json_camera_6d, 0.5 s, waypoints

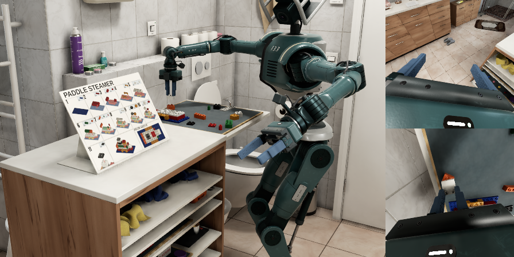R -113 -181 2356, 0 95 30, 88 15 -46, 24. L 148 69 1138, -79 57 -22, -29 -3 96, 110. Base. Camera 1506, 0 -95 -30
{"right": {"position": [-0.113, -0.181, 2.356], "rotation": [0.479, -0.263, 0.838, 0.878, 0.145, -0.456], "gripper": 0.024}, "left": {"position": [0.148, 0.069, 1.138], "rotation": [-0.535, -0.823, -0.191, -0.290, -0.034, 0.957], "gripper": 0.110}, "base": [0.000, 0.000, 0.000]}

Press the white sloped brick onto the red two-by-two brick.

{"right": {"position": [-0.147, -0.160, 2.291], "rotation": [-0.409, -0.276, 0.870, 0.913, -0.117, 0.392], "gripper": 0.000}, "left": {"position": [0.148, 0.069, 1.138], "rotation": [-0.535, -0.823, -0.191, -0.289, -0.034, 0.957], "gripper": 0.110}, "base": [0.000, 0.000, 0.000]}
